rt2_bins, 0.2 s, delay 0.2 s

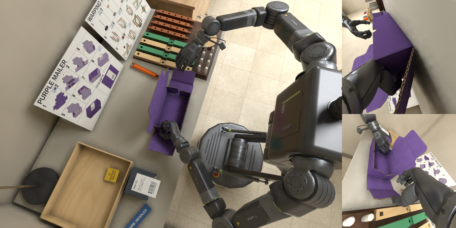R 486 -225 133, 16 16 -97, 44 87 22, 45, tips 15 17 124, 21 76 126, 4 78 125, -12 78 122, -28 79 109. L 529 102 45, 92 5 -40, -5 100 -1, 0, tips 17 -38 105, 19 -51 108, 7 -45 62, -10 -43 56, -22 -42 51. Base. Camera 400 316 999, 9 -30 -95, -95 -30 0

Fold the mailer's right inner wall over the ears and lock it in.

0 134 114 126 128 123 155 133 128 128 128 128 128 128 128 128 128 128 128 128 128 128 128 128 128 128 128 128 128 255 128 128 128 128 128 128 128 128 128 128 128 128 128 128 128 128 128 128
